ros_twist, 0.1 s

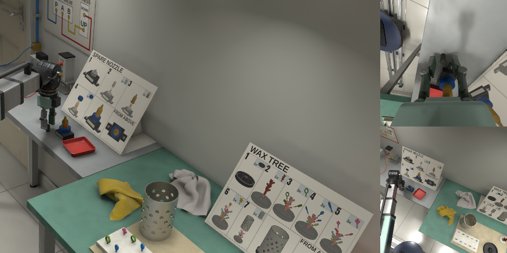R 613 297 36, 0 0 -100, 92 40 0, 36. Camera -167 -1031 922, 69 55 -47, 68 -71 17

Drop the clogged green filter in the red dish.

twist: {linear: {x: -0.002, y: -0.004, z: -0.029}, angular: {x: 0.00, y: 0.00, z: 0.00}}
gripper: {position: 0.036}
